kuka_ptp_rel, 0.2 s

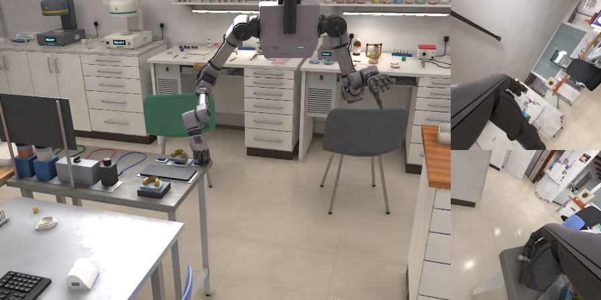R joints -19 35 98 54 -45 -34, 356 -409 -7, 0 0 -100, 88 48 0, 1, tips 15 34 108, 22 56 109, 5 43 74, -11 40 66, -27 37 59. L joints 0 18 125 0 -35 0, 559 337 376, 80 19 -57, -60 25 -76, 96, tips 15 12 123, 26 -105 124, 5 -106 125, -16 -106 122, -40 -102 103. Torso joints 719. Base. Camera 2380 -146 958, -91 -7 -40, -6 100 -3

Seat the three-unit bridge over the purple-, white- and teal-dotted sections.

R: PTP_REL {A1 -0.09, A2 0.11, A3 0.12, A4 0.02, A5 0.03, A6 0.10}
R: GRIP(0.0)
R: SET_thumb({thumb_x 0.0, thumb_y 1.4, thumb_z -0.9})
R: SET_index({index_x -0.1, index_y -0.4, index_z -1.3})
R: SET_middle({middle_x 0.0, middle_y 0.0, middle_z -2.1})
R: SET_ring({ring_x 0.2, ring_y 0.2, ring_z -1.2})
R: SET_little({little_x 0.3, little_y 0.0, little_z -1.0})
